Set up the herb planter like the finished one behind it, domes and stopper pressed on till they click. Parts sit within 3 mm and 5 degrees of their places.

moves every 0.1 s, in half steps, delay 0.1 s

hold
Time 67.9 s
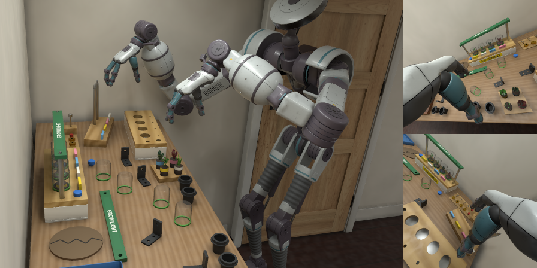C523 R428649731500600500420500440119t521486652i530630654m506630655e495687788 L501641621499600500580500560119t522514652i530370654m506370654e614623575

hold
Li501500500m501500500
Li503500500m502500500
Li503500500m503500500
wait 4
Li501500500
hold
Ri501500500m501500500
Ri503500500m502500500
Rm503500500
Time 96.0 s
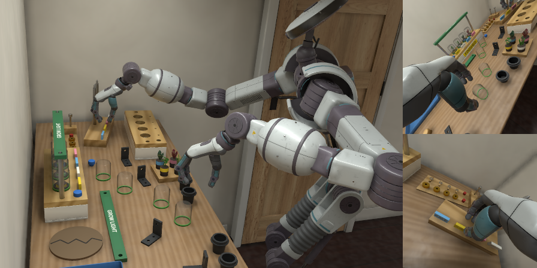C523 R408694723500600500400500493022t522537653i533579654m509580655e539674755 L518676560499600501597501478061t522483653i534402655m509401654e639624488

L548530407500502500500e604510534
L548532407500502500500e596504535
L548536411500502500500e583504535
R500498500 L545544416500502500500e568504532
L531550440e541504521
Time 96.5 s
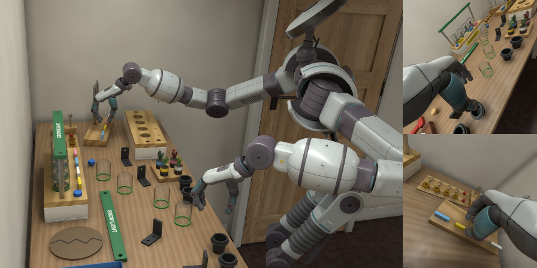C523 R408694723500600500400500493022t522537653i533579654m509580655e539674755 L532685533499600502597501476061t522483653i534402655m509401654e670627499

L516550466e521502510
L506540489e504502503
L500524498e500502500
L500512502e498504500
Le498502500
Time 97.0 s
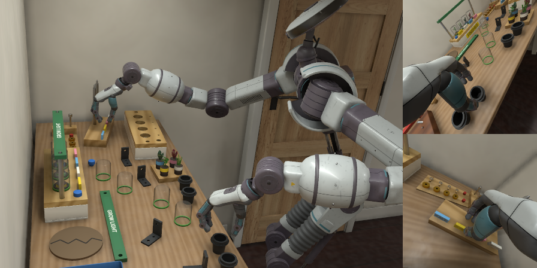C523 R408695723500600500400500493022t522537653i533579654m509580655e539674755 L536695526499600501597501475061t522483653i534402655m509401654e672628500

hold
hold
hold
L500500500
R500502500 L500502500
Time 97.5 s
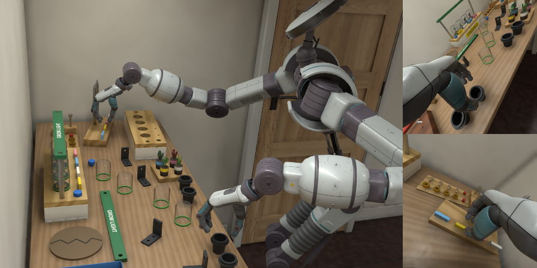C523 R408694723500600500400500493022t522537653i533579654m509580655e539674755 L536696526499600501597501475061t522483653i534402655m509401654e672628500

R501510494 L502512502
R504522490498498500500 L501524504498502500500
R504530490 L502530502e492504499
R501530494 L500530502t500498500i500502500m500502500e498510500
R501526494 L500522502t500495500i500505500m500505500
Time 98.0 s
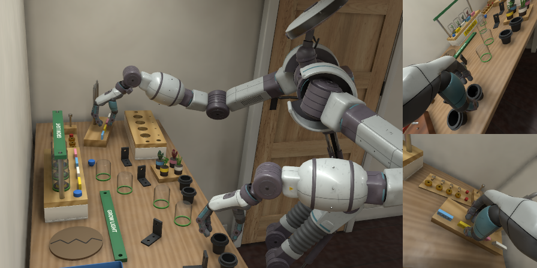C523 R409699721500600500400500492022t522537653i533579654m509580655e540676754 L536701527499600500597501474061t522483653i534402655m509401654e671628500

R500522498t500502500i500499500m500498500 L500516500t500491500i500508500m500508500
R500520500t500506500i500496500m500495500 Lt500489500i500510500m500510500
R500516500m500495500 L500504500t500491500i500505500m500505500
Rt500505500i500496500m500495500 Lt500502500i499500500m500505500
R500504500t500505500i500496500m500495500 Lt500498499i499502499m500501499
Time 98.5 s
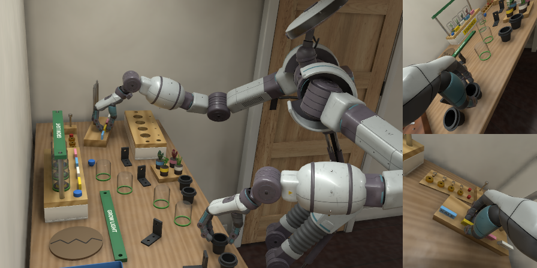C523 R409704721500600500400500492011t522543653i533575654m509574655e541678753 L536703527499600500597501474044t521475654i534410655m509411655e671629500

Rt500505500i500496500m500495500 Lt501493498i500504499m500503499
Rt500505500i500495500m500495500 Lt501488498i500506499m500503499
Rt500501499i500499500m500499499
Rt500505498i500499499m500498498 Lm500505499
Rt501510497i499497499m500496498 Li499506499
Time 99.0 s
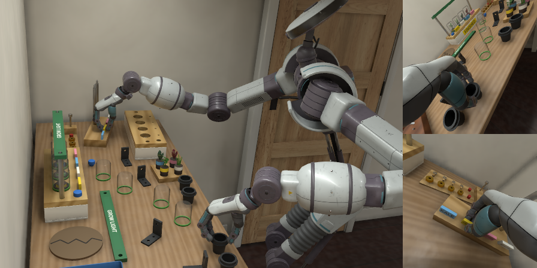C523 R409704721500600500400500492006t522545653i534572655m509571655e541678753 L536703527499600500597501474042t522474653i534411654m509411654e671629500

Rt501512496i499496498m500495498
hold
Ri499495499m499494498
Ri499494498
Rt500510497i499494498
